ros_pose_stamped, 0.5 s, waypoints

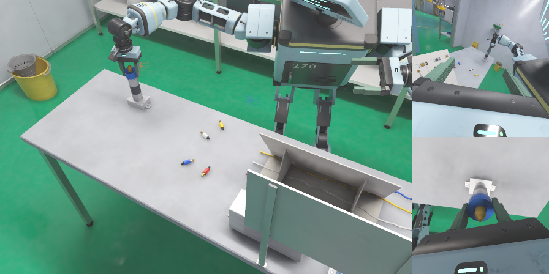R 233 -771 176, 1 0 -100, 0 -100 0, 51. L 430 70 381, -1 -100 -7, -99 0 14, 110. Camera 1354 -200 1073, -66 -16 -74, -17 98 -6
right_pose: {position: {x: 0.2330, y: -0.7715, z: 0.1756}, orientation: {x: 1.000, y: 0.000, z: 0.005, w: 0.002}}
right_gripper: {position: 0.0512}
left_pose: {position: {x: 0.4303, y: 0.0701, z: 0.3811}, orientation: {x: 0.549, y: -0.483, z: 0.445, w: 0.517}}
left_gripper: {position: 0.1100}

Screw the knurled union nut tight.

right_pose: {position: {x: 0.2334, y: -0.7718, z: 0.1753}, orientation: {x: 0.836, y: -0.549, z: 0.001, w: -0.005}}
right_gripper: {position: 0.0412}
left_pose: {position: {x: 0.4304, y: 0.0699, z: 0.3814}, orientation: {x: 0.549, y: -0.483, z: 0.445, w: 0.517}}
